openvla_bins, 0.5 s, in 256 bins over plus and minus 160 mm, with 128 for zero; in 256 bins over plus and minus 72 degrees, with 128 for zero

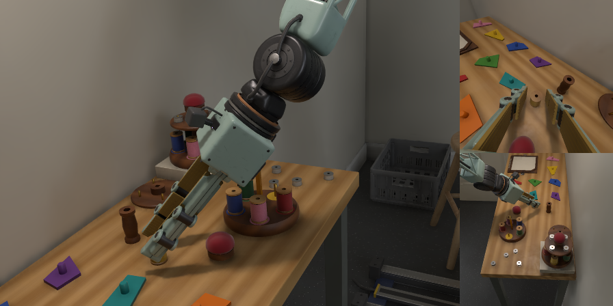R -117 134 832, -61 76 23, -13 -38 92, 48. Camera 487, -9 -91 -39

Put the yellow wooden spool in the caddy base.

128 128 128 128 128 128 34
